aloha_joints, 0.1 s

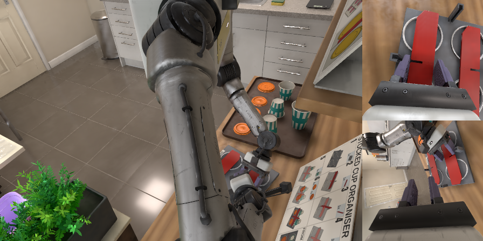R joints 46 64 -118 118 -26 16 -71, 170 -183 233, -15 86 -49, 48 -37 -80, 28. L joints -2 10 -50 75 -124 61 -94, 182 -45 37, -35 -62 -71, -87 49 0, 54. Torso joints 652. Base. Camera 190 -671 896, -27 71 -65, 96 26 -11
[-0.029, 0.171, -0.874, 1.314, -2.172, 1.057, -1.646, 0.58, 0.796, 1.124, -2.063, 2.061, -0.453, 0.287, -1.232, 0.29, 0.652, 0.000, 0.000, 0.000]

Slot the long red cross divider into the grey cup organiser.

[-0.034, 0.185, -0.877, 1.361, -2.182, 1.074, -1.613, 0.53, 0.796, 1.123, -2.063, 2.061, -0.453, 0.286, -1.232, 0.29, 0.652, 0.000, 0.000, 0.000]
